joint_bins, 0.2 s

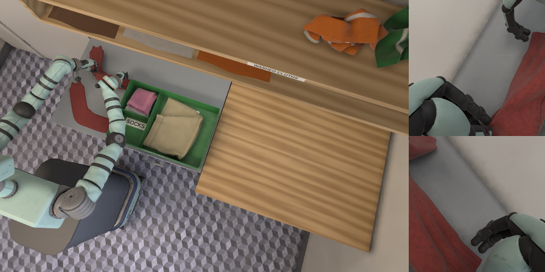R joints 76 16 -41 48 52 -73 55, 713 -52 817, 0 0 -100, 99 10 0, 46, tips 13 10 104, 18 68 105, 3 69 105. L joints 70 19 -20 53 58 -78 21, 717 114 842, 0 -1 -100, -92 40 0, 0, tips 12 -32 105, 18 -43 105, 4 -42 105. Torso joints 190. Base. Camera 322 -680 2073, 19 7 -98, 34 -94 0

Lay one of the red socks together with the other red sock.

127 127 127 125 126 132 127 146 128 128 128 128 128 128 128 128 128 128 128 128 128 128 128 128 0 128 128 128 128 128 128 128 128 128 128 128 128 128
